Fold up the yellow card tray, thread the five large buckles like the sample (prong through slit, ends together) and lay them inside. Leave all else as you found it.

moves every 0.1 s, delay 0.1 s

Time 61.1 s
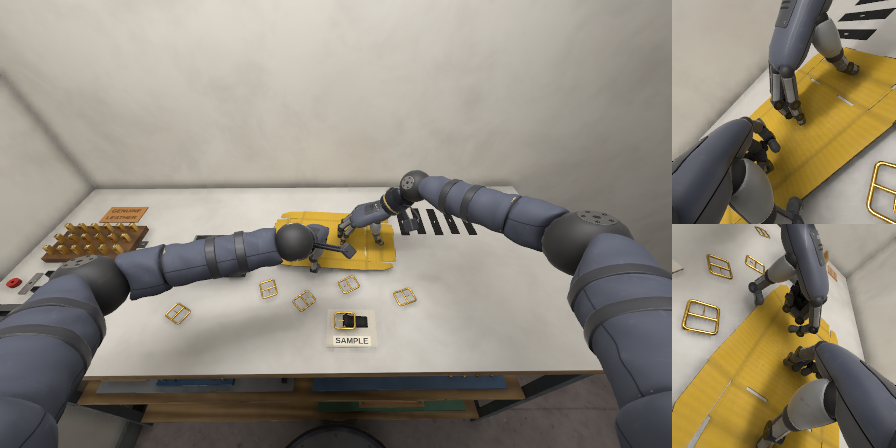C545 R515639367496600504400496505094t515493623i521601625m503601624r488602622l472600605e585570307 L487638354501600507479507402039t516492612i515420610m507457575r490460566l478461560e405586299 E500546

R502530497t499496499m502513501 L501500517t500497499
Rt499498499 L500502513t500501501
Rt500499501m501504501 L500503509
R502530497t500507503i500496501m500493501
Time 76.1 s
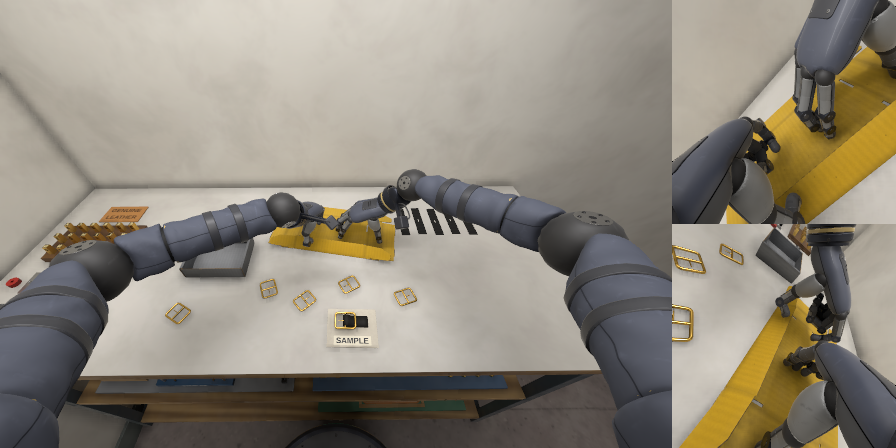C545 R514639370497600503402497518096t515490624i521601625m503604625r488601622l472601604e584571308 L482637373502600507469507405036t517489610i515420610m507457575r490460566l478461560e407581303 E500546

Rt502518503m502478502 Lt497495499
Lt497494499
R505532498t502519504m502477502
Rt502517503i500497500m502483502r500498500l500498501
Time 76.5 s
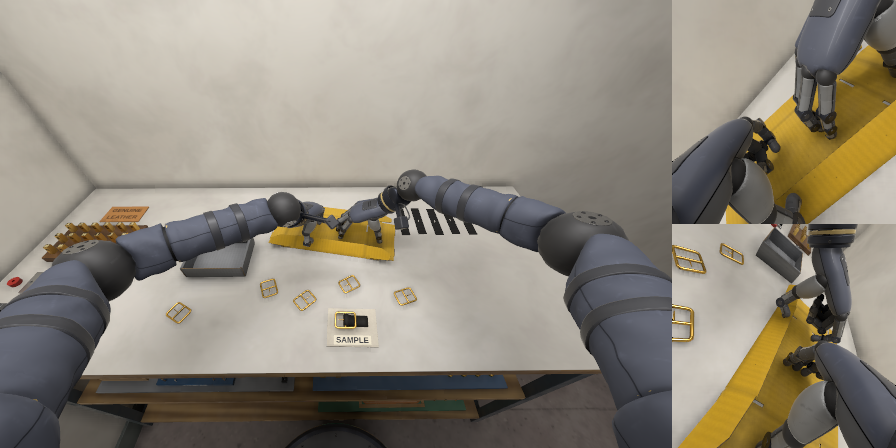C545 R514639370498600503402497519096t514490624i521601625m503604625r488601622l472601604e584571308 L482638373502600506469507405036t517489609i515420610m507457575r490460566l478461560e408581303 E500546

Rt501517501i500488500m501485500r500489500l500491504 L499505505t497493499e496497499
Rt501515501i500488500m501486500r500488500l500490504 L498498501t497493498
R506527498i500488500r500489500 L496491497t497494499
R506521498t500517502i500491501m501485502r500495500l500497501 L495484493
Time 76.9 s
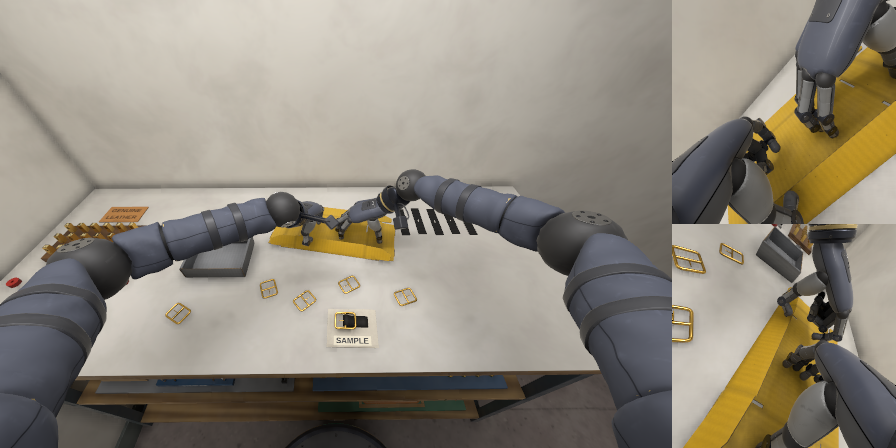C545 R514639370498600503402498518096t515489623i521598624m503603624r488592622l472591608e584571307 L482636372502600507469507405032t515485608i515420610m507457575r490460566l478461560e406580302 E500546

R506517498t500516501i500490501r500497500 L496473496t499498500
R505513498t500514501m501484502 L499464500t501502501
R505500498t500508501i500491501 L501473501t501504501
R504485499t500507501i500493501 L501490501t501504501
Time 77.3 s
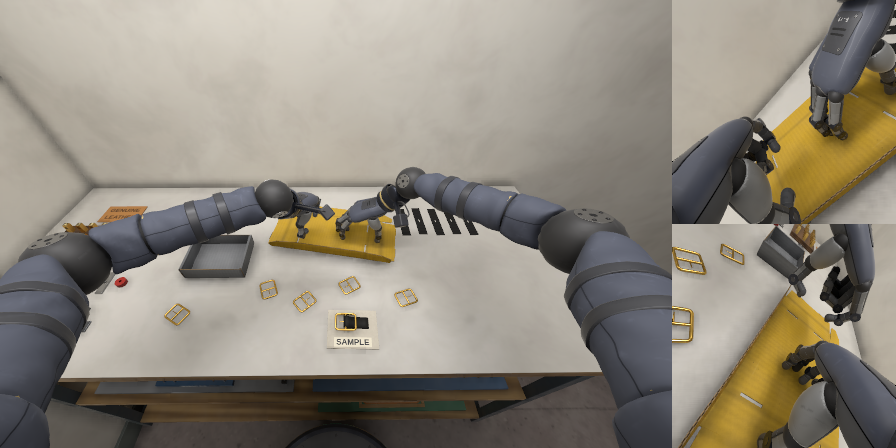C546 R514638368499600501402499518083t515499624i521593625m503601624r488587622l473587610e584570306 L480624368502600507469507405029t514482608i515420610m507457575r490460566l478461560e402575300 E500546

R501468501t500503500m500501500e504476503
R498457502t501517499i500491500m500501500 Le499497500
R498469500t500499500i500499500m500498500l500502499 L499500499t501501500
Rt500503500i500498500m500496500l500501499
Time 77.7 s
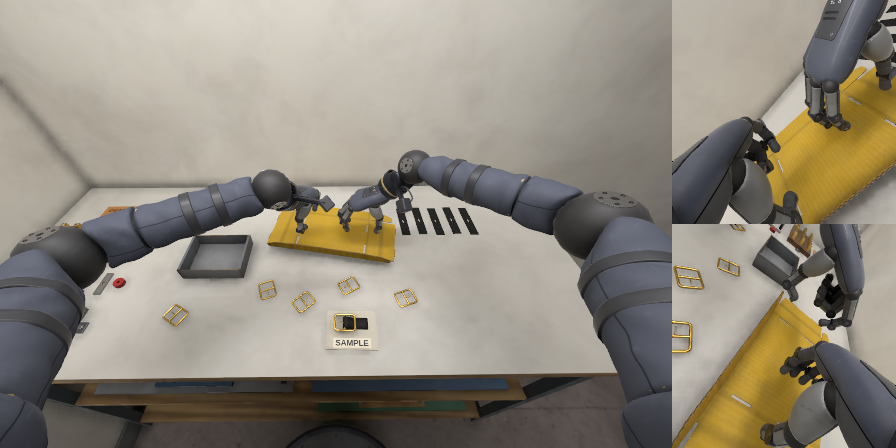C546 R514626368502600500402502518063t515510625i521584626m504592625r488586622l473587610e586561306 L480621368502600506469507405033t515486609i515420610m507457575r490460566l478461560e401573300 E500546

R501500500t500495500i500504500m500496500l499503499
Rl499503499
hold
hold
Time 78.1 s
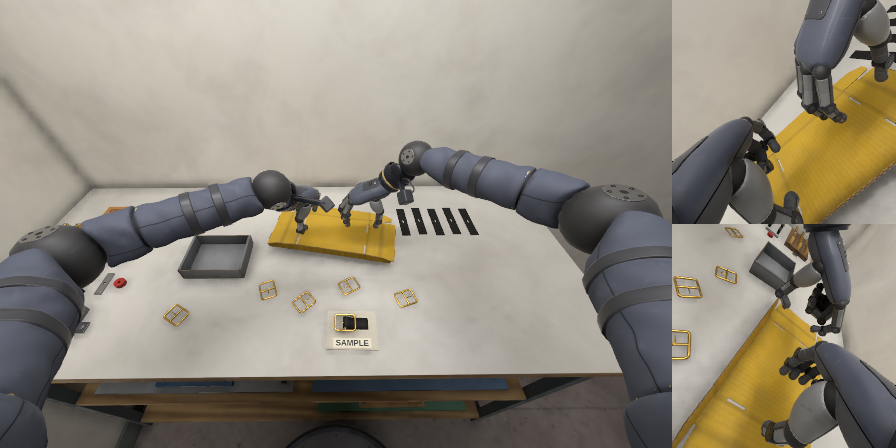C546 R514624368502600499402502518061t515509625i521585626m504586625r488586622l473586610e586560306 L480622368502600506469507405034t515487609i515420610m507457575r490460566l478461560e401573300 E500546

R499501499t500499500l499504499
Rl499504499
hold
Rl500502499
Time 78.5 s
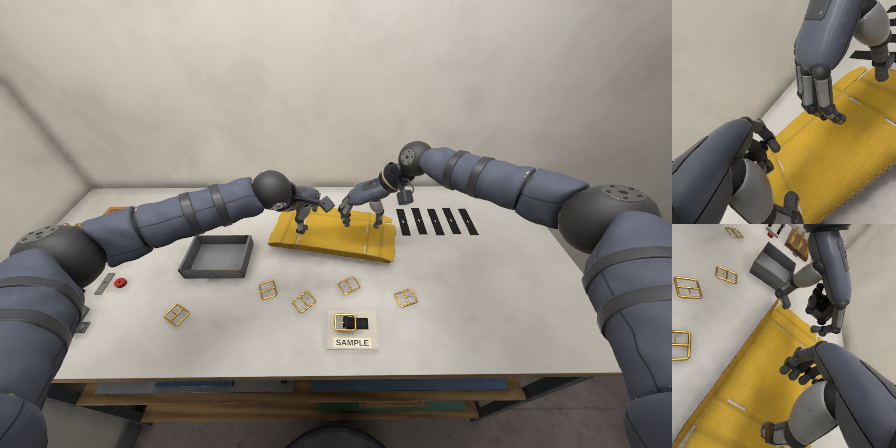C546 R514624368502600499402502518062t515508625i521585626m504586625r488586622l472588610e586560307 L480622368502600506469507405034t515487609i515420610m507457575r490460566l478461560e401573300 E500546

hold
hold
R498497499500506500500t500505500i500496500m500495500r500495500l500497499 L497493498500502500500
R496494497500513500500l499492499 L493486496500505500500
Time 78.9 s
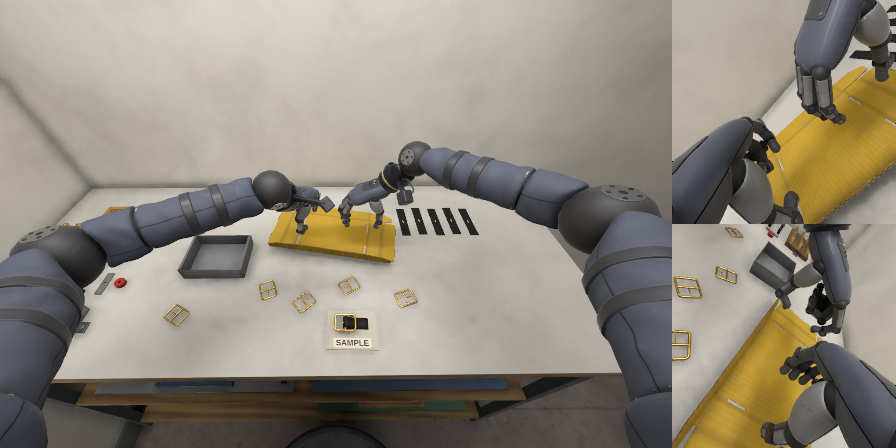C546 R514624368502600499402502518062t515508625i521585626m504586625r488586622l473587610e586560307 L480622368502600506469507405034t515487609i515420610m507457575r490460566l478461560e401573300 E500546

R492491494501521500500i500496500m500495500r500495500 L488477493499507500500
R488490492501527500500t500504500i500495500m500495500r500495500l500497500 L483472490499508500500
R486490491500528501500t500504500i500495500m500495500r500495500 L481472489499507500500
R485493490500527501500t500504500 L481475489499507500500
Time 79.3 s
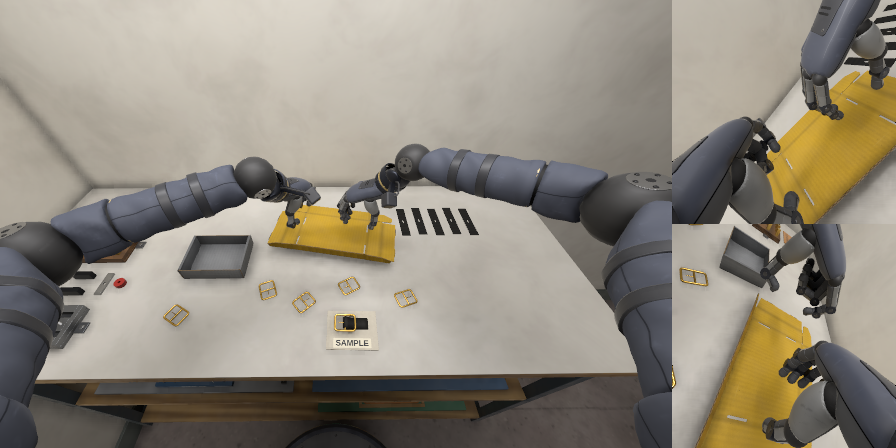C546 R511620366502600500411502545051t515513625i521580626m504579625r488580622l472579609e589553305 L475613365502600505460506409034t515487609i515420610m507457575r490460566l478461560e395568297 E500546

R484495490500527501500t500505499i500497499l500499500e493480502 L482476489498507501500
R484496490500527500500t499500500i500499500l500501500e489489504 L481476489499506501500
R484497490500529500500t499500500l500500499e485495506 L480475489499506500500
R483497490501530500500t500499500 L478474488499507500500
